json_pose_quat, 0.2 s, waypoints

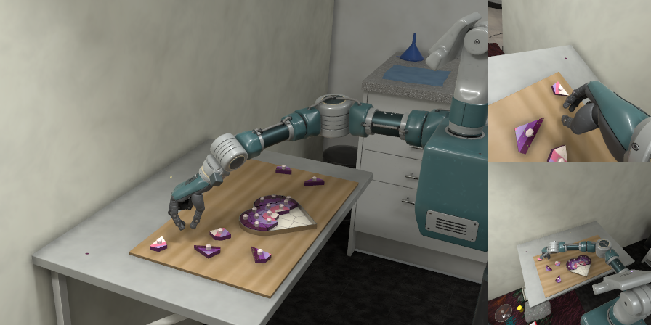R 637 133 64, -1 0 -100, 93 38 -1, 13, tips 15 33 124, 23 61 126, 6 61 125, -10 40 66, -21 39 59. Base. Camera -103 1299 849, 41 -82 -41, -89 -45 2
{"arm": {"position": [0.637, 0.133, 0.064], "rotation": [0.005, -0.557, -0.831, 0.003], "gripper": 0.013, "thumb": [0.015, 0.033, 0.124], "index": [0.023, 0.061, 0.126], "middle": [0.006, 0.061, 0.125], "ring": [-0.010, 0.040, 0.066], "little": [-0.021, 0.039, 0.059]}, "base": [0.000, 0.000, 0.000]}

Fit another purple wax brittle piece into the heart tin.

{"arm": {"position": [0.671, 0.171, 0.060], "rotation": [-0.001, -0.661, -0.751, -0.002], "index": [0.024, 0.061, 0.126], "middle": [0.006, 0.061, 0.126], "little": [-0.021, 0.040, 0.059]}}
